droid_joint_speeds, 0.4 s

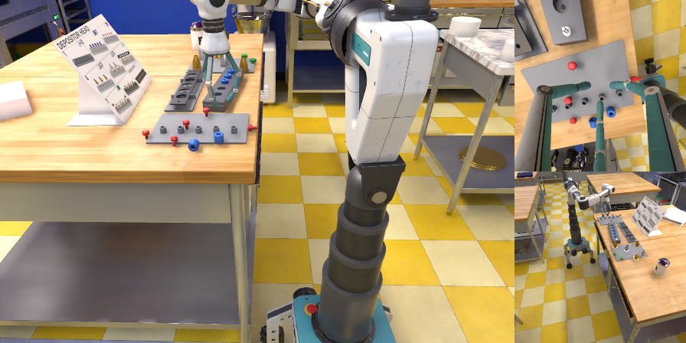R joints 40 87 -31 119 -89 98 80, 361 -387 996, 0 0 -100, -65 76 0, 43, tips 0 -28 199, 24 14 199, -24 14 200. Torso joints 361. Base. Camera 280 666 1438, -2 -83 -56, -100 4 -2

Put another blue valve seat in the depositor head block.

[0.28, -0.53, -0.32, 0.19, -0.23, 0.20, 0.55, 0.75, 0.000, 0.000, 0.000, 0.000, 0.000, 0.000, 0.000, 0.000, 0.000, 0.001, 0.000, 0.000, 0.000]
